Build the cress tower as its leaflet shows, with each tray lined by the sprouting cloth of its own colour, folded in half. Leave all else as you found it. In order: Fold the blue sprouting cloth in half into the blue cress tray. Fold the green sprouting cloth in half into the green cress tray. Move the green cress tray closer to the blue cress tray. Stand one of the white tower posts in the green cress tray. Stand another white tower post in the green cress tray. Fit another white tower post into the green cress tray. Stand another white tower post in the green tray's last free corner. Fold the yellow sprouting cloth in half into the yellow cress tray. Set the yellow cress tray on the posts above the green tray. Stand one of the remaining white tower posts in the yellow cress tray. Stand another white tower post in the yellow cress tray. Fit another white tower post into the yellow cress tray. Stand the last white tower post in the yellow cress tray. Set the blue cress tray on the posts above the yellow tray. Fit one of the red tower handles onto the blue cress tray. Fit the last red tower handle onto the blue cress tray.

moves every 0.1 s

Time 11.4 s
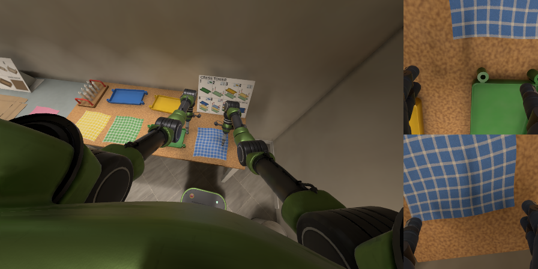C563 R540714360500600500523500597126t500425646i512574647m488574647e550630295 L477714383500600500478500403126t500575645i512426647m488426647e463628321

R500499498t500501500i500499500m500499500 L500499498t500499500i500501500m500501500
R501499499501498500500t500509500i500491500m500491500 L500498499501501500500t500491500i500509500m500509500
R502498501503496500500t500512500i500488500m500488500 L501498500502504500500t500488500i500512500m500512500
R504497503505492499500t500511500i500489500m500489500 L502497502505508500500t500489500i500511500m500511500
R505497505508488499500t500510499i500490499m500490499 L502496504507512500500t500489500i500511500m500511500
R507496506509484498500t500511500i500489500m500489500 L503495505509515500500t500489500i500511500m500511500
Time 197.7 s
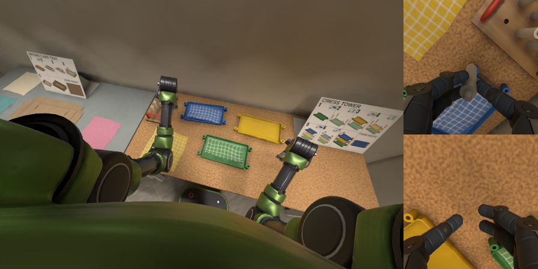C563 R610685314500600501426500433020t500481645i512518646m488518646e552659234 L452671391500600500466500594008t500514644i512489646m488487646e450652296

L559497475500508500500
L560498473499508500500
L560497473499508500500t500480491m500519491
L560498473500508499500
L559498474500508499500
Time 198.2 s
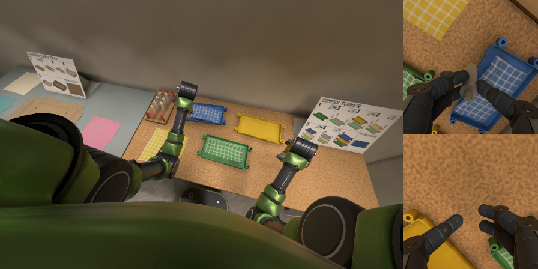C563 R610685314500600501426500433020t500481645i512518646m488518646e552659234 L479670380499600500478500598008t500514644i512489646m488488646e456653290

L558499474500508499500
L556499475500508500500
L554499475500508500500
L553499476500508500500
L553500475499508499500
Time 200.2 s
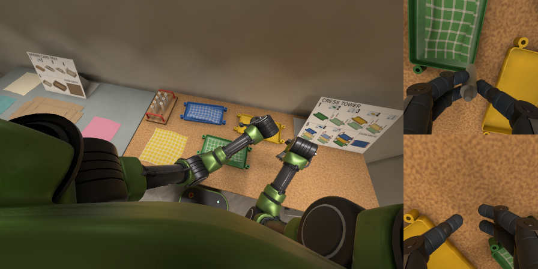C563 R609685314500600501426500433020t500481645i512518646m488518646e551659234 L564676339499600500519500598008t500514644i512489646m488488646e488646283

hold
hold
hold
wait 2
L498499500
hold
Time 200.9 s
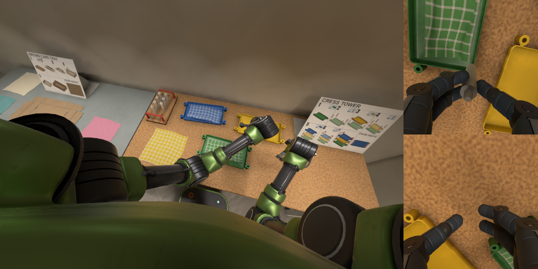C563 R609685314500600501426500433020t500481645i512518646m488518646e552659234 L565676339500600500520500598008t500514644i512489646m488488646e488646283

hold
L509502494500503500500
L519505489500505500500
L525508486500507500500
L524510486500507500500
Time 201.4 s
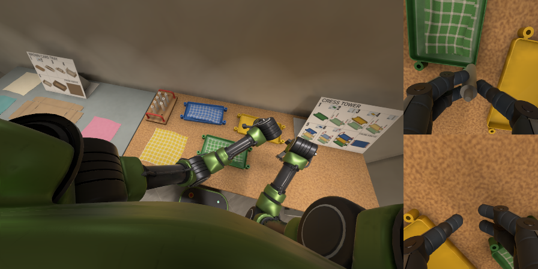C563 R609685314500600501426500433020t500481645i512518646m488518646e552659234 L569678336500600500524500597008t500514644i512489646m488488646e490645282

L518511490500506500500
L513512492
L508512495500503500500
L505511496
L503509498
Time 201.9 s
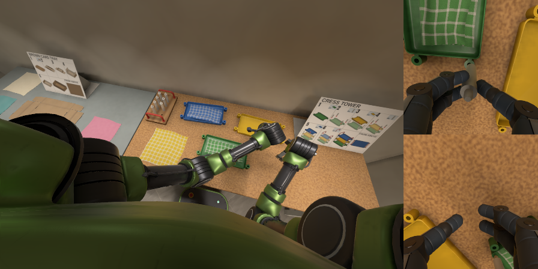C563 R609685314500600501426500433020t500481645i512518646m488518646e552659234 L575682334499600500530500595008t500514644i512489646m488488646e492643282

L501507498
L500504499
hold
hold
hold
L499500499
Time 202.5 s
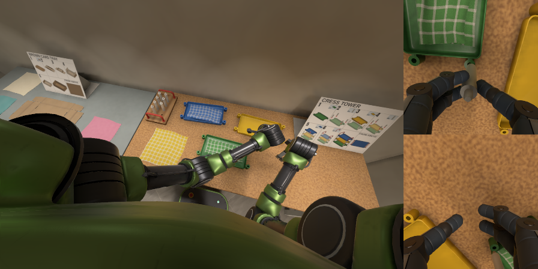C563 R609685314500600501426500433020t500481645i512518646m488518646e552659234 L576685333500600500530500595008t500514644i512489646m488488646e493643281

hold
L499502499499500500500
L499503499498500500500
L499504500
L499504500498500501500
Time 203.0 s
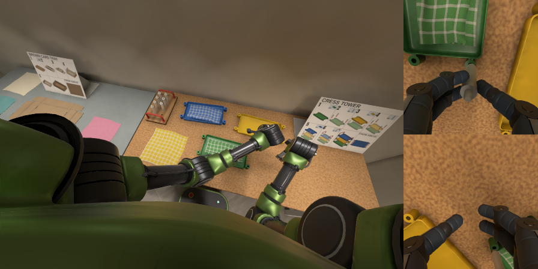C563 R609685314500600501426500433020t500481645i512518646m488518646e552659234 L576686333499600498530502595008t500514644i512489646m488488646e493643282

L499503499498500501500
L499502499
hold
L498500499
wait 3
L499500500
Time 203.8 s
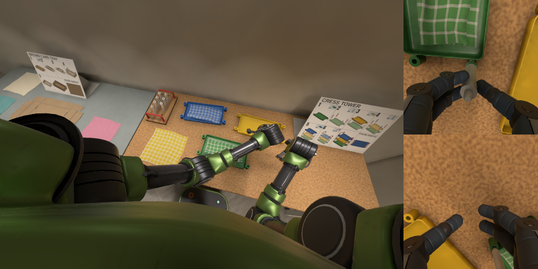C563 R609685314500600501426500433020t500481645i512518646m488518646e552659234 L576687333498600497530504595008t500514644i512489646m488488646e493643282

L498501500499500500500
L498502499
L498502499
L499503499
L499503499
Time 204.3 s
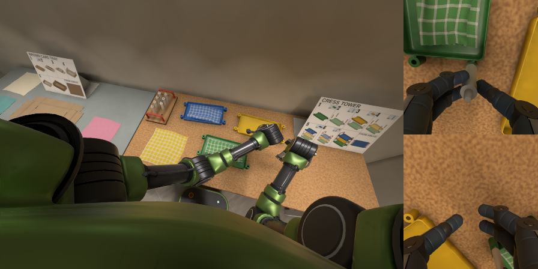C563 R609685314500600501426500433020t500481645i512518646m488518646e552659234 L575689333498600496530505595008t500514644i512489646m488488646e493643282

L499503499
L499503499
L499503499
L499503499
L499503499
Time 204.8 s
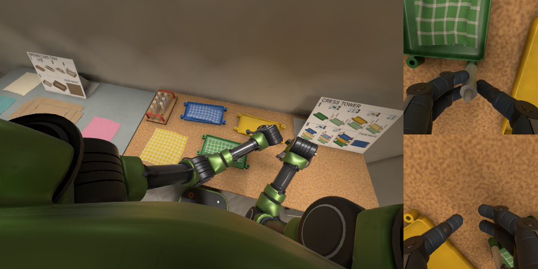C563 R609685314500600501426500433020t500481645i512518646m488518646e552659234 L576690333498600496530505595008t500514644i512489646m488488646e493643282

hold
L498501500
hold
hold
hold
L499501499
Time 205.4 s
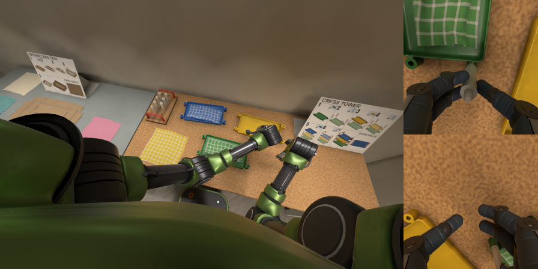C563 R609685314500600501426500433020t500481645i512518646m488518646e552659234 L575691333498600496530505595008t500514644i512489646m488488646e493643282

L499502499
L499503499
Lt500477489i500519491m500522488
L499504499t500475487i500521490m500524487
Lt500472484i500524488m500526485
hold
L498503499
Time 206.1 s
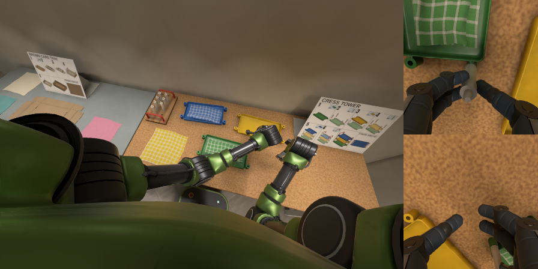C563 R610685314500600501426500433020t500481645i512518646m488518646e552659235 L576691333499600496530504595007t500513644i512489646m488488646e493643283

Lt500473485
hold
L498504499
L498505499
L498506499
L498507499
hold
hold
L498508499
L498509499
L498510499
L498511499t500471484m500524489
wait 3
L498512499
hold
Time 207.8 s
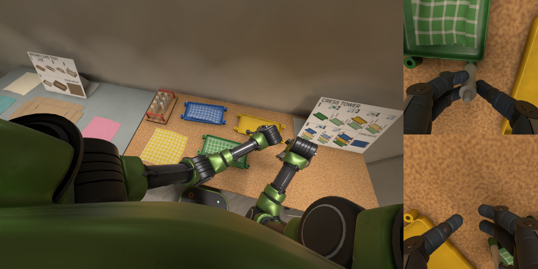C563 R610685315500600501426501433020t500481645i512518646m488518646e552659235 L576691334499600496530504595007t500513644i512489646m488488646e494643283

L498513498
L498514498
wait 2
L498513499
L498511499
L498509499
L498507498
L498504498
L498502498
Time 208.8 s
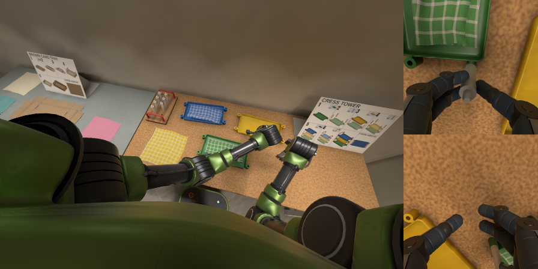C563 R610685315500600501426500433020t500481645i512518646m488518646e552659235 L576691334499600496530504595007t500513644i512489646m488487646e494643283

L498500499
L498498499
L498497499
L498496498
hold
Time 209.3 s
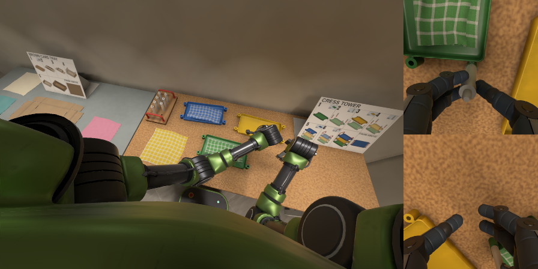C563 R609685314500600501426500433020t500481645i512518646m488518646e552659234 L575690333498600495530505595007t500513644i512489646m488487646e493643282

L499497499
hold
hold
hold
L499498499
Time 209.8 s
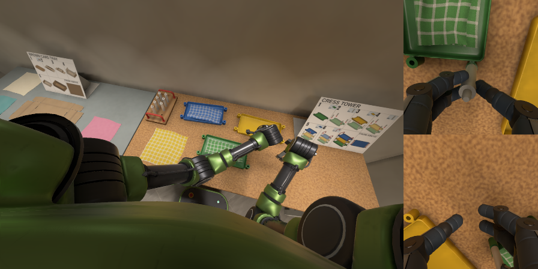C563 R609685314500600501426500433020t500481645i512518646m488518646e552659234 L576690333498600496530505595007t500513644i512489646m488487646e493643282

L498497499
L498495499
L498494499
L499493500
L499493500
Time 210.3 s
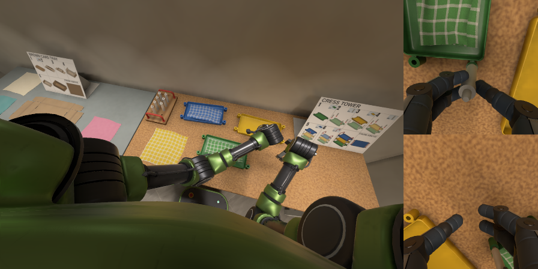C563 R609685314500600501426500433020t500481645i512518646m488518646e552659234 L575688333498600496530505595007t500513644i512489646m488487646e493643282

L499493500
L499494499
hold
hold
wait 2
L499501500499500500500
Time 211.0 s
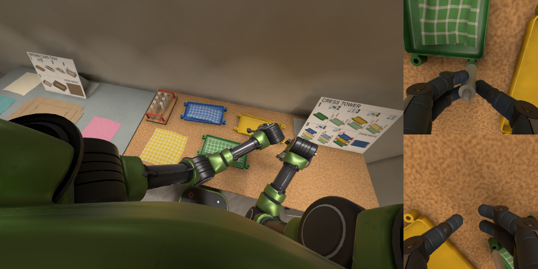C563 R609685314500600501426500433020t500481645i512518646m488518646e552659234 L575687333498600496530505595007t500513644i512489646m488487646e493643283

L499502500498500500500
L499503500497500501500
L500503500
hold
L500501500499500500500
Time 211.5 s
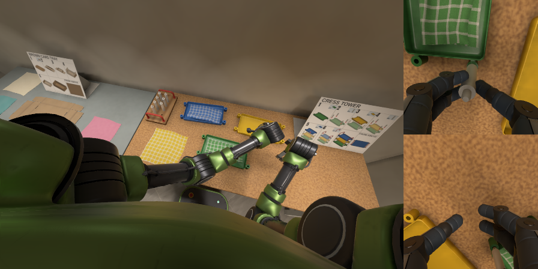C563 R609685314500600501426500433020t500481645i512518646m488518646e552659234 L576688333497600493530508595007t500513644i512489646m488487646e494642284

L499499499
hold
hold
hold
L499501499
L499502500
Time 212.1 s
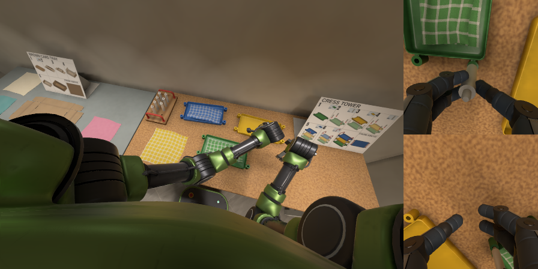C563 R609685314500600501426500433020t500481645i512518646m488518646e552659234 L576688333497600492530508595007t500513644i512489646m488487646e494642284

L499503500
hold
L499500499
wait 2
L499500499t500472484i500525487m500525487
L498501499
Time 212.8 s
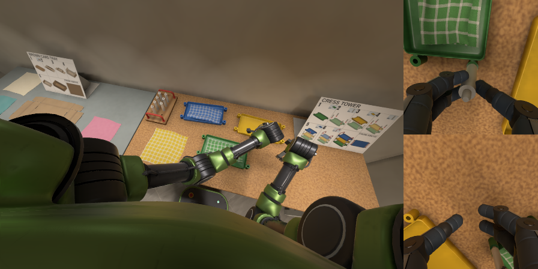C563 R609685314500600501426500433020t500481645i512518646m488518646e552659234 L576689333497600492530508595007t500513644i512489646m488487646e494642284

hold
hold
L499500499
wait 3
L499500500
hold
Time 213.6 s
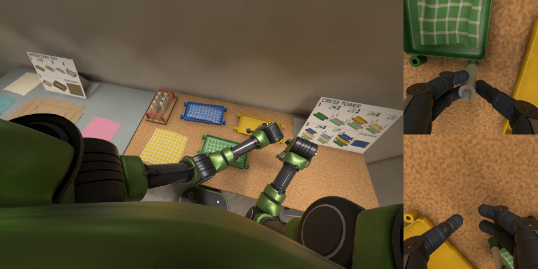C563 R609685314500600501426500433020t500481645i512518646m488518646e552659234 L576690333497600492530508595007t500513644i512489646m488487646e494642284

L499501500
L499500499
hold
hold
L499500499
L499501499
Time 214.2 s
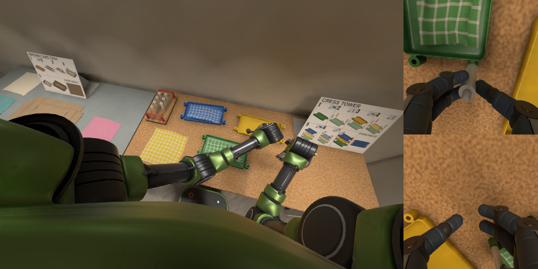C563 R609685314500600501426500433020t500481645i512518646m488518646e552659234 L576690333497600492530508595007t500513644i512489646m488487646e494642284

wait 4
L498500499
hold
hold
L499500500
hold
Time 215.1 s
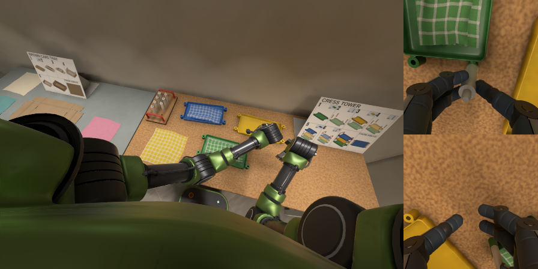C563 R609685314500600501426500433020t500481645i512518646m488518646e552659234 L576691333497600492530508595007t500513644i512489646m488487646e494642284

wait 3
L499500499
hold
hold
L499501499
L499502499
hold
hold
L498501499
L498500499
L498499499
L499498499
L499497499
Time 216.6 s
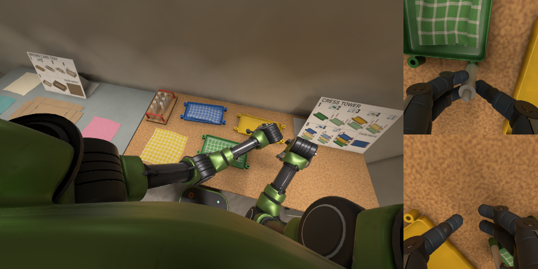C563 R609685314500600501426500433020t500481645i512518646m488518646e552659234 L576691333497600492530508595007t500513644i512489646m488487646e494642284

hold
L499497499
hold
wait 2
L499496500
L499493499
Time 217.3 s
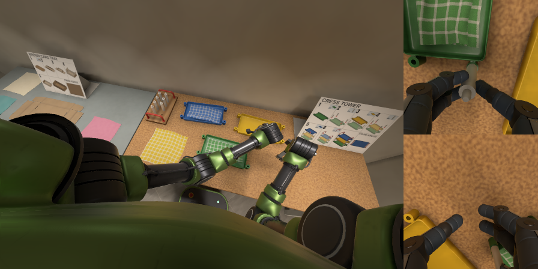C563 R609685314500600501426500433020t500481645i512518646m488518646e552659234 L576690333497600492530508595007t500513644i512489646m488487646e494642284

L499490499
L498490499
hold
hold
L499500500
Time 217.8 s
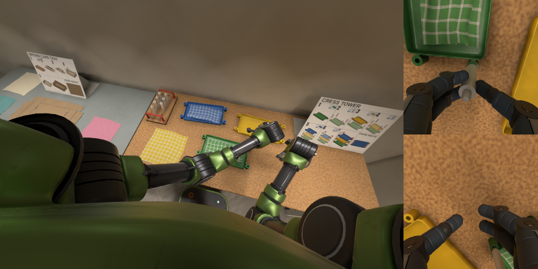C563 R609685314500600501426500433020t500481645i512518646m488518646e552659234 L576687333497600492530508595007t500513644i512489646m488487646e494642284

L499503500
L499506499t500473485m500526487
L499507499
L499507499
L499506499
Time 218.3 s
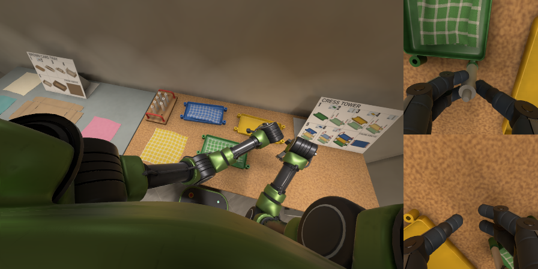C563 R609685314500600501426500433020t500481645i512518646m488518646e552659234 L576690333497600492530508595007t500513644i512489646m488487646e494642284

L499506499
L498506499
L498506499
L498508499
L498510499
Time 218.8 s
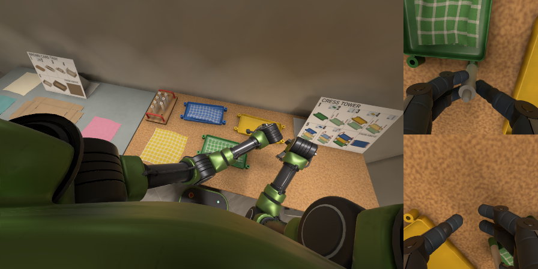C563 R609685314500600501426500433020t500481645i512518646m488518646e552659234 L576691334498600492530508595007t500513644i512489646m488487646e494642284

L497512499
L497514499
L497516498t500472484m500524488
L497517498
L497518498
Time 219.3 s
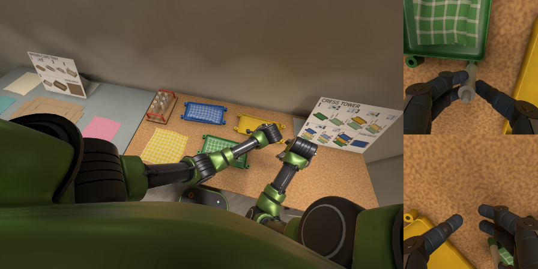C563 R610685315500600501426501433020t500481645i512518646m488518646e553659235 L577692335498600493530507595007t500512643i512488646m488487645e495642285

L497518498
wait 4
L497517498
L497516498
L497513498
L497511498
L497509498
L497507498
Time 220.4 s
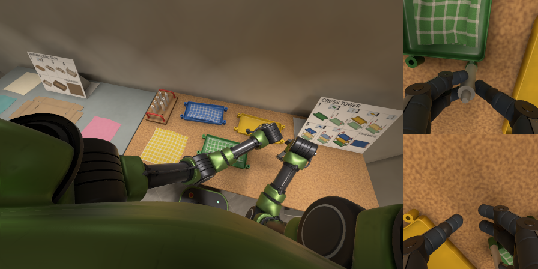C563 R610685315500600501426500433020t500481645i512518646m488518646e552659235 L577691334498600492530508595007t500511643i512488646m488487645e495642285

L498504498
L498502498
L498500498
L498498498
L498497498
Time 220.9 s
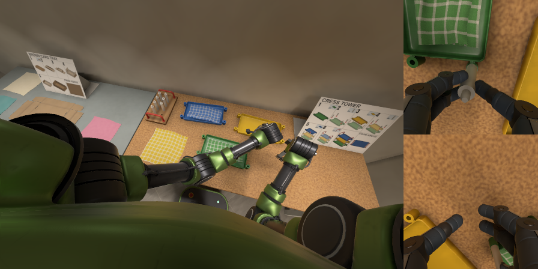C563 R609685314500600501426500433020t500481645i512518646m488518646e552659234 L576691333497600492530508595007t500512643i512488646m488487646e494642284

L499496499
hold
hold
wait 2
L499501499
L499503499
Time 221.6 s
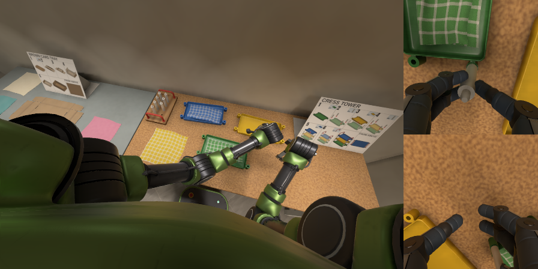C563 R609685314500600501426500433020t500481645i512518646m488518646e552659234 L576690333497600492530508595007t500512643i512488646m488486646e494642284

L498504499
L498504499
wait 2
L499501499
L499500499
hold
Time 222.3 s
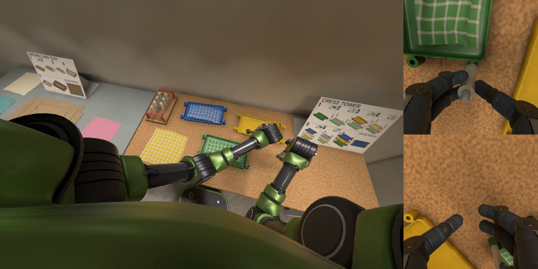C563 R609685314500600501426500433020t500481645i512518646m488518646e552659234 L576691334498600492530508595007t500512643i512488646m488486646e494642284

L498499499
hold
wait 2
Lt500479489i500520491m500519492
Lt500493497i500507498m500507498
Lt500501500i500499500m500499500
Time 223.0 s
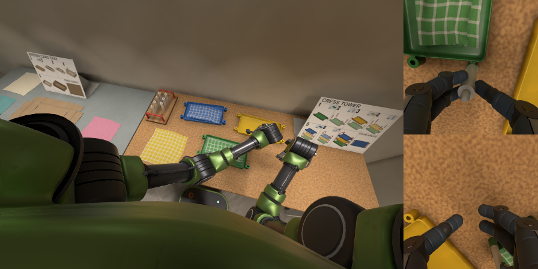C563 R609685314500600501426500433020t500481645i512518646m488518646e552659234 L576691333497600492530508595008t500512643i512488646m488486646e494642284

L499500499t500502500i500498500m500498500
Lt500502500i500497500m500497500
Lt500503500i500496500m500496500
Lt500513501i500486500m500489500
Lt500514502i500486500
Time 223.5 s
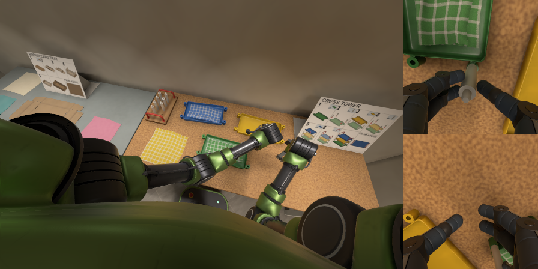C563 R609685314500600501426500433020t500481645i512518646m488518646e552659234 L576691333497600492530508595020t500518644i512482647m488480646e494642284

Lt500509502i500491500m500493500
Lt500503501
hold
hold
hold
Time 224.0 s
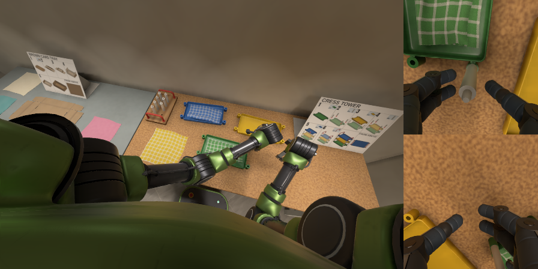C563 R609685314500600501426500433020t500481645i512518646m488518646e552659234 L576691333497600492530508595037t500528645i512473647m488473646e494642284

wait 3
L499498500
L499494500
L499489499
L499484499
L499483499
L499487499
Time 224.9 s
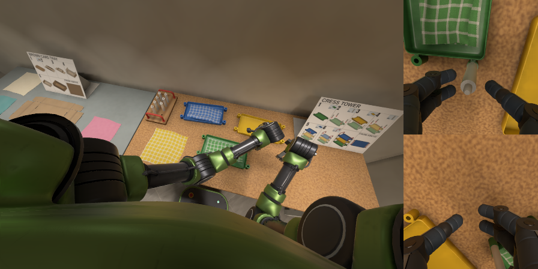C563 R609685314500600501426500433020t500481645i512518646m488518646e552659234 L576687333497600492530508595037t500528645i512473647m488473646e494642284

hold
hold
hold
hold
L498497499
L498493499
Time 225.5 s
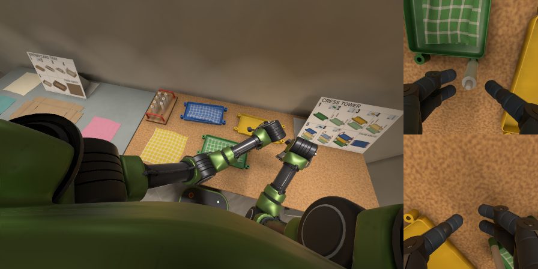C563 R609685314500600501426500433020t500481645i512518646m488518646e552659234 L576685333497600492530508595037t500528645i512473647m488473646e495641284

L498488499
L498485500
L498483500
L496485501500499500500
L493489502500497500500
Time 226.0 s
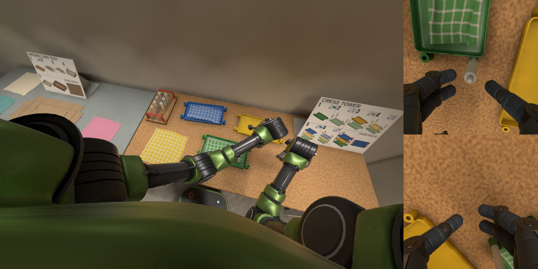C563 R609685314500600501426500433020t500481645i512518646m488518646e552659234 L575680334498600492530508595037t500528645i512473647m488473646e495641284

L488493504500495500500
L481496507500493500500
L474497510500493500500
L466497513500493500500
L460497516500493500500
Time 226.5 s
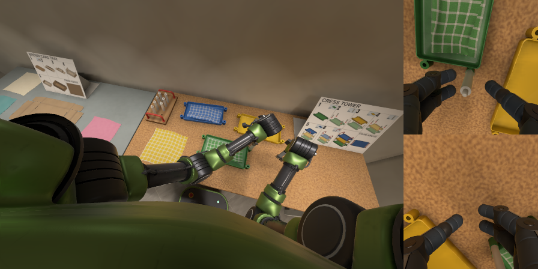C563 R609685314500600501426500433020t500481645i512518646m488518646e552659234 L568678337498600492522508597037t500528645i512473647m488473646e491643285

L454497518500492500500
L449498520500492500500
L445498522500492500500
L441499524500493501500
L438498525500493501500
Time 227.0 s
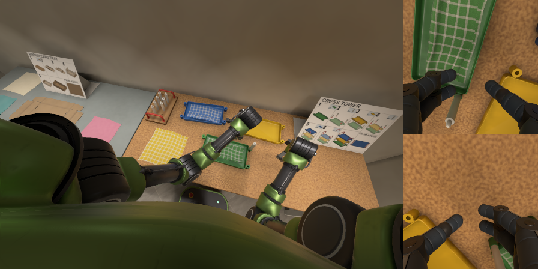C563 R609685314500600501426500433020t500481645i512518646m488518646e552659234 L546678346499600492511508599037t500528645i512473647m488473646e480649285

L436499526501493501500
L435498527501492500500
L433499527501492500500
L433499527500492500500
L433499527500493501500
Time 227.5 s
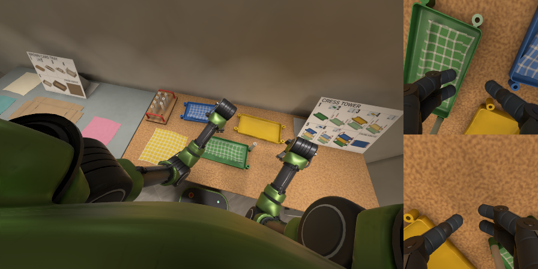C563 R609685314500600501426500433020t500481645i512518646m488518646e552659234 L520677357501600492500508600037t500528645i512473647m488473646e468653284

L435499527500493501500
L437499526500493501500
L440499524500493500500
L442499523501492500500
L443500523501492500500
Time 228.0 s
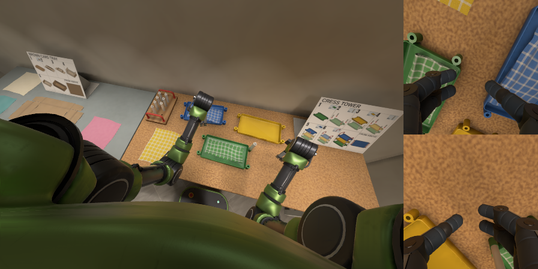C563 R610685314500600501426500433020t500481645i512518646m488518646e552659234 L495677368501600492490508599037t500528645i512473647m488473646e459655285

L444500523501492501500
L443500523500493501500
L441500524500493501500
L439499525500493500500
L437500526500492500500
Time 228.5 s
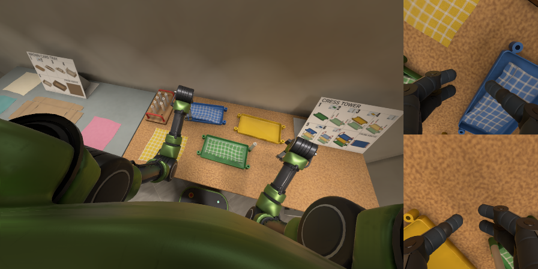C563 R610685314500600501426500433020t500481645i512518646m488518646e552659234 L472677378502600492480508598037t500528645i512473647m488473646e454654288

L436500526500492500500
L435501526501492501500
L435501526501493501500
L436501526501493501500
L437501525500493500500
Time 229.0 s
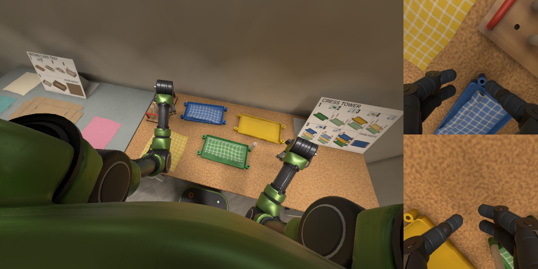C563 R610685314500600501426500433020t500481645i512518646m488518646e552659234 L446678389502600492469508595037t500528645i512473647m488473646e448652295

L439501525500492500500
L442501524500492500500
L446502522501492501500
L450502520501492501500
L454502518501492501500
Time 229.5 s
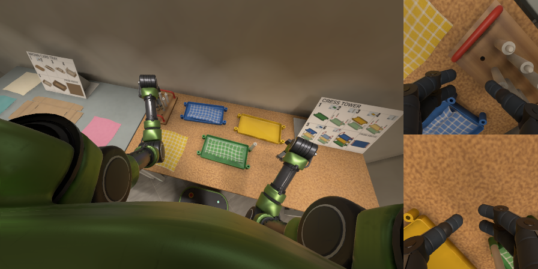C563 R610685314500600501426500433020t500481645i512518646m488518646e552659234 L424679399503600493459508591037t500528645i512473647m488473646e440648304

L460502515500493500500
L466502514501493500500
L473503510501493500500
L479504508501493501500
L486507505500495501500
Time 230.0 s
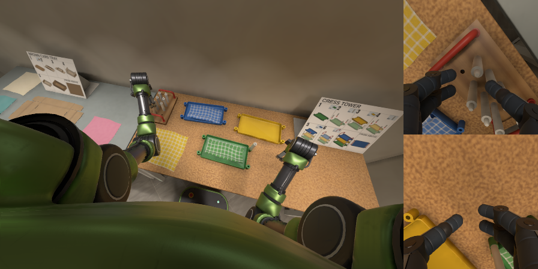C563 R610685314500600501426500433020t500481645i512518646m488518646e552659234 L412681404504600493450508586037t500528645i512473647m488473646e435644309

L491510503
L495509501500498500500
hold
hold
hold
hold
